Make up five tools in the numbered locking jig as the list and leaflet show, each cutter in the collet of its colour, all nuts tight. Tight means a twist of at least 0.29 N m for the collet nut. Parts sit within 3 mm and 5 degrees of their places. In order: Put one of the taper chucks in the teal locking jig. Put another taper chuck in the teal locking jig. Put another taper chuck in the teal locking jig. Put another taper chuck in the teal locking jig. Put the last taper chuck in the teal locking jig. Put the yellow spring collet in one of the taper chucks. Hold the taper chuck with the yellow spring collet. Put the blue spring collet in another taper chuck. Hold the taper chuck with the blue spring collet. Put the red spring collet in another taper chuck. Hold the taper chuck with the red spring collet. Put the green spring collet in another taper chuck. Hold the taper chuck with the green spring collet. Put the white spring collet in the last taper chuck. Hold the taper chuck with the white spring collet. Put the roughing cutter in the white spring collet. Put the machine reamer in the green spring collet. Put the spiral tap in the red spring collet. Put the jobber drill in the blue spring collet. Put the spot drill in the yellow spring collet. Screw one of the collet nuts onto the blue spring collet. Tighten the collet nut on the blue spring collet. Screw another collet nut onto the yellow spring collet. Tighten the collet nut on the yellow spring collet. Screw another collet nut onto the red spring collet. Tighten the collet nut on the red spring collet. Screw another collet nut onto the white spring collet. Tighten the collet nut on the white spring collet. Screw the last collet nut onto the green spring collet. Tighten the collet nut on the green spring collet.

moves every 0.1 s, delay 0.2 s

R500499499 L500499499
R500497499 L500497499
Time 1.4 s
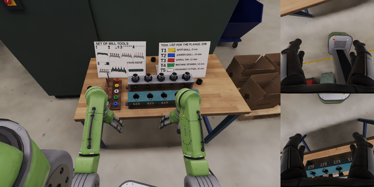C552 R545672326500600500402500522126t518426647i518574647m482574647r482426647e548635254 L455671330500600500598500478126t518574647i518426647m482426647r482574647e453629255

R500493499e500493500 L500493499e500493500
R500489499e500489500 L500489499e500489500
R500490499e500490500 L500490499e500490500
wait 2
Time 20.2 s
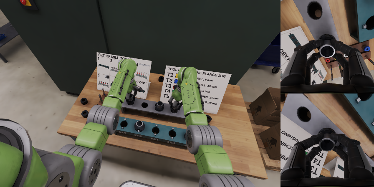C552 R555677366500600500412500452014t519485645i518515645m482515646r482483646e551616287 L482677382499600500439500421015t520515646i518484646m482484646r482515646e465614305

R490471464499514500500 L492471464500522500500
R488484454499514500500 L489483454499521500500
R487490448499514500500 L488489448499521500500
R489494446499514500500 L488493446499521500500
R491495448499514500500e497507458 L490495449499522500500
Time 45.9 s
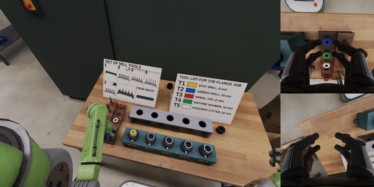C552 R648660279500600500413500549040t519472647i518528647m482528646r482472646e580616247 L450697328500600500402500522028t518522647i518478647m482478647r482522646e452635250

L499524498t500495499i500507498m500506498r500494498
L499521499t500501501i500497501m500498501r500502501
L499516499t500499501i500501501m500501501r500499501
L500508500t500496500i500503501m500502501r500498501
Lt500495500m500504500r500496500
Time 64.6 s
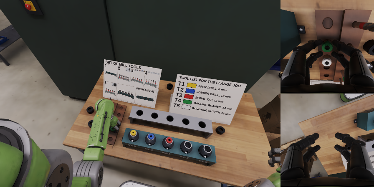C552 R648662279500600500413500549040t519472647i518528647m482528646r482472646e580616246 L454709342500600500402500522023t518520647i518481647m482480646r482520646e452636265

Lt500494500i500505500m500505500r500496500
Lt500495500i500505500m500505500r500496500
Lt500499499i500505500m500505500r500496500
Lm500504500r500496500
Li500501500m500499500r500496501
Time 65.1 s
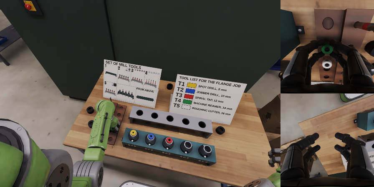C552 R648662279500600500413500549040t519472647i518528647m482528646r482472646e580616246 L454710342500600500402500522009t518512647i518487647m482487647r482514646e452636265

Lt500494499i500505498m500505498r500496499
L499498499t500490497i500510496m500510496r500491496
L500491499i500510495
Re500499500 L501480499i500510496m500510496r500492496e500501499
L506468499i500510496r500492496e501498498
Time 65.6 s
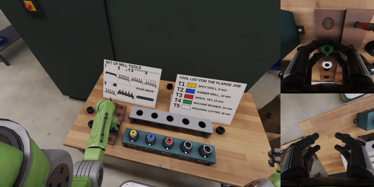C552 R648662279500600500413500549040t519472647i518528647m482528646r482472646e580616246 L454710342500600500402500522004t519510646i518489647m482489646r482511646e452636265

L513461498i500510496m500510496r500491496e502494499
Re501503501 L523458497t500492497i500512495m500511495r500489495
L532461495t499491496i500513494m500513494r500488494
L541467495
L547472495499500499500
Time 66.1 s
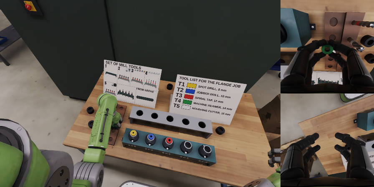C552 R648662279500600500413500549040t519472647i518528647m482528646r482472646e580616246 L461694341499600501402499522003t519509646i518490646m482490646r482511646e453635264

L551479494
L554483493
L555488493
L555490493
L555490492
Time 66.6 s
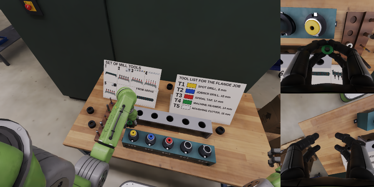C552 R648662279500600500413500549040t519472647i518528647m482528646r482472646e580617246 L486682338500600500402499522002t519509646i518490646m482490646r482511645e457629266

L554490490
L554490488
L553491486
L552491483
L551491481
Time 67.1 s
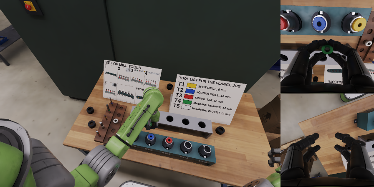C552 R648662279500600500413500549040t519472647i518528647m482528646r482472646e580617246 L514678333499600500402499522002t519509646i518491646m482490646r482511645e466625272

L550491478
L549492476e526493504
L548492473e527493502
L546492471e527492500
L544492470e526490498
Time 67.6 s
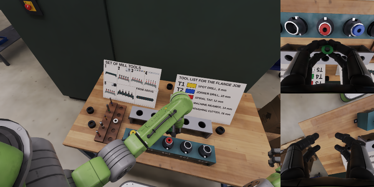C552 R648662279500600500413500549040t519472647i518528647m482528646r482472646e580617246 L540673323499600500402499522002t519509646i518491646m482490646r482511645e479619275

L540493470e525490497
L530494476e520492497
L519496483e513495498
L508498491
hold
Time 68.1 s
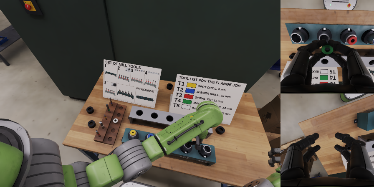C552 R647662279500600500413500549040t519472647i518528647m482528646r482472646e579617246 L560670309500600500402500522002t519509646i518491646m482490646r482511645e491615274

hold
hold
L499505499
L499512498
L499519498
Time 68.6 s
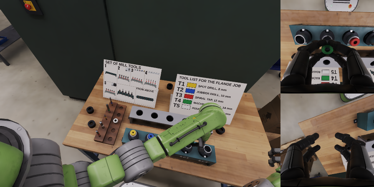C552 R647661279500600500413500549040t519472647i518528647m482528646r482472646e580617246 L562670308500600500402500522002t519509646i518491646m482490646r482511645e492614273

L499522499
L498519499
L498514499t499495498i501510496m501510496r501491497
L498507499t500498499i500503499m500503499r500497499
L499502499501499500500t500501500i500499500m500499500r500501500
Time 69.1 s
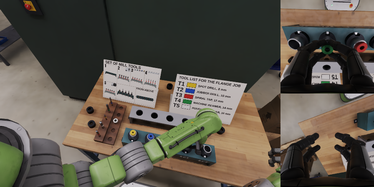C552 R647661279500600500413500549040t519472647i518528647m482528646r482472646e580617246 L561680307500600500402500522002t519509646i518491646m482490646r482511645e492618273

Lt500501500i500499500m500499500
L499500499t500502500i500498500m500498500r500501500
Lt500502500i500497500m500498500r500502500
Lt500507500i500493500m500494500r500506500
Lt499511500i500488500m500489500r500511500
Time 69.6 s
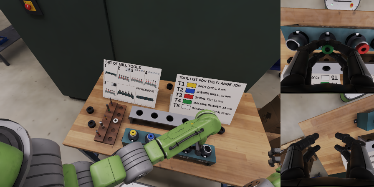C552 R647661279500600500413500549040t519472647i518528647m482528646r482472646e580617246 L562681307500600500402500521005t519511646i518489646m482489646r482513646e492619273

Lt499510500i500488500m500488500r500509500
Lt499505501i500493501m500494501r500504501
L498498499i500498501
L494491501
L488485504499500500500i500501500m500501500
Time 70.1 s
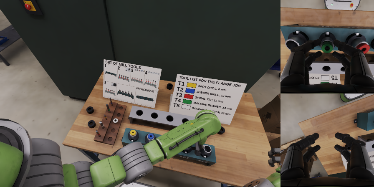C552 R647661279500600500413500549040t519472647i518528647m482528646r482472646e580617246 L562682307500600500402500521030t518523647i518477646m482477646r482523646e492619273

L474483511i500501500
L460486517
L451491522
L448497523
L447501523
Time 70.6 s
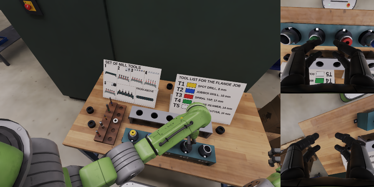C552 R647661279499600500413499549040t519472647i518528647m482528646r482472646e579617246 L550675313501600500402501521029t518522647i518478647m482478647r482522647e485618273

Re501499500 L448503523e474510498
L448503524
L448504524
L448504523
L448505523
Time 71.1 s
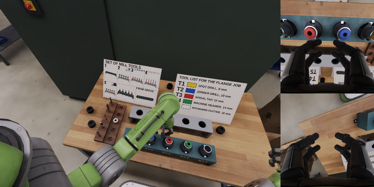C552 R648661279499600500413500549040t519472647i518528647m482528646r482472646e580616246 L524675325501600499402501521028t518522647i518478647m482478647r482522647e471622271

L448507523
L448509522
L449512522
L449514522
L450517522
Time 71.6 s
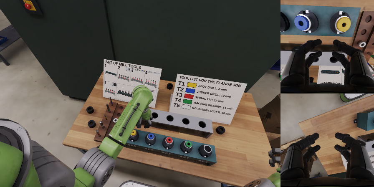C552 R648661279500600500413500549040t519472647i518528647m482528646r482472646e580616246 L498679337501600499402501521028t518522647i518478647m482478647r482522647e462625270

L451519521
L452521521501501500500
L452523520
L454524519
L457523518
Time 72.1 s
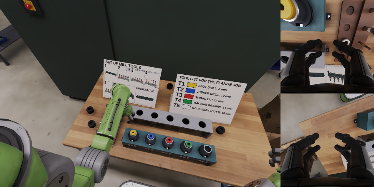C552 R648661279500600500413500549040t519472647i518528647m482528646r482472646e580616246 L474689349501600499402501522028t518522647i518478647m482478647r482522647e457629273

L467518514
L478512509
L488506504
hold
hold
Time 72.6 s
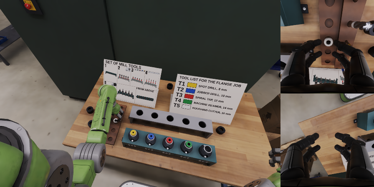C552 R648661279500600500413500549040t519472647i518528647m482528646r482472646e580616246 L457698356501600499402501522028t518522647i518478647m482478647r482522647e453631279

hold
L500506500500500501500t500498500i500502500m500502500r500498500
L500513500501500501500t500495498i500505498m500506498r500494498
L500520500t500498500i500502500m500502500r500498500
L500522500
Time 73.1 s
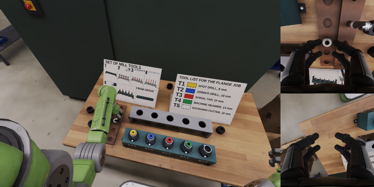C552 R648661279500600500413500549040t519472647i518528647m482528646r482472646e580616246 L457700357500600499402500522026t518521647i518479647m482479647r482521647e453632280

L500520499
L500515499t500497500i500502500m500502500r500498500
L499508498t500494500i500505500m500505500r500495500
L499502499r500495500
Lt500495500i500505500m500505500r500495500
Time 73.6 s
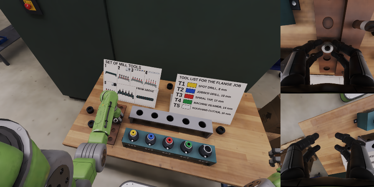C552 R648661279500600500413500549040t519472647i518528647m482528646r482472646e580616246 L457710356500600500402500522021t518518647i518481646m482481647r482519647e453634280

L500499499500500500500t500495500i500505500m500505500r500495500
Lt500499500i500505500m500505500r500495500
Lt500498499i500501499m500501499r500499499
Lt500495497i500505497m500505497r500494497
Lt500491496i500509496m500510496r500490495
